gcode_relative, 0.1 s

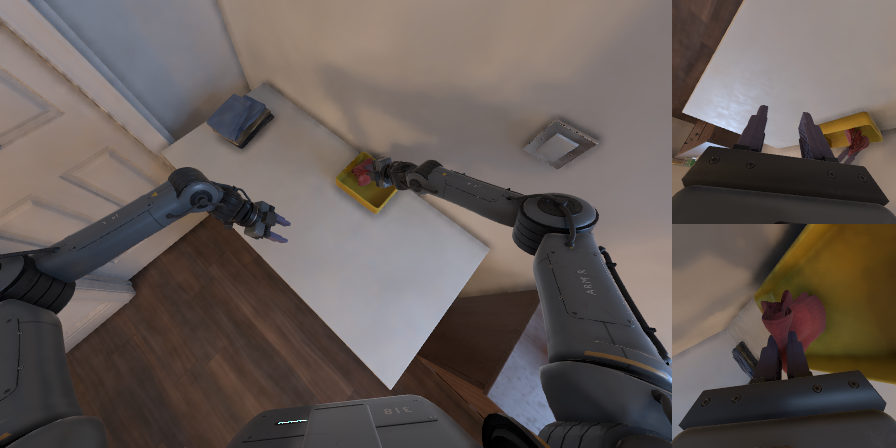R 707 -176 100, 63 33 -70, -68 -19 -70, 14. L 459 138 165, -9 -49 -87, 98 -18 0, 45. Base. Head -5 69. Camera 216 -5 827, 36 -3 -93, -9 -100 0

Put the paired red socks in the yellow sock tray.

T1 G91 G1 X0.6 Y0.2 Z-0.7 A0.0 B0.0 C0.0 S9.9
